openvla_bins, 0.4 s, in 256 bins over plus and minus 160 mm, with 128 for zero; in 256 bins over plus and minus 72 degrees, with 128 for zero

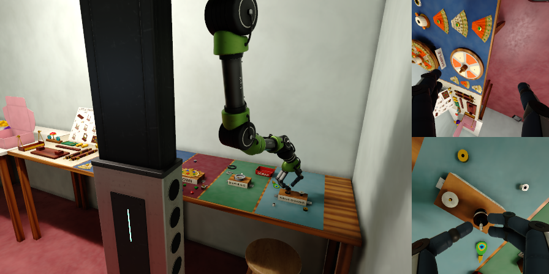R 402 243 1210, -1 96 29, -97 7 -24, 21, tips 0 -20 129, 12 19 131, -12 19 130. L -453 25 1291, -20 72 67, -41 56 -72, 126, tips 0 75 145, 12 -74 147, -12 -74 147. Base. Camera 1441, 0 -96 -29

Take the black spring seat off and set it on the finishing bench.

128 130 129 128 128 128 44 128 128 128 128 128 128 128 128 128 128 128 128 128 128 128 255 128 128 128 128 128 128 128 128 128 128 128 128
